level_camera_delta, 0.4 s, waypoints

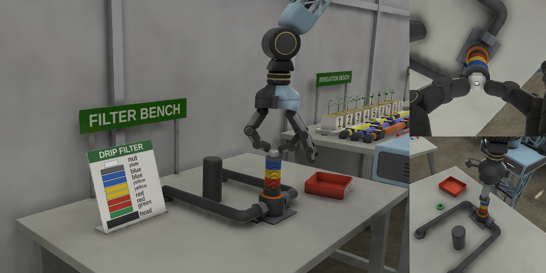R 188 268 1068, -1 100 0, 97 1 -25, 18, tips 0 -22 158, 30 101 174, 0 19 160, -30 95 176. Camera 448, 0 21 98, 100 -1 0

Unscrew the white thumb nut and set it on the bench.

R501501501500489500485t500520488i500500500m500471480r500501500
